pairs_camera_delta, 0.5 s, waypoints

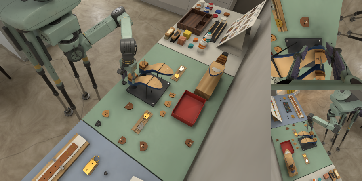R -40 -72 1004, 0 57 82, -80 -49 34, 56. Base. Camera 1732, 0 -58 -82

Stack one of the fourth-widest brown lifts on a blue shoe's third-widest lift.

position x=-3 y=+135 z=+16 rotation rx=-0.3 ry=+1.3 rz=+1.3 | base forward=+0 left=+0 turn_left=+0.0
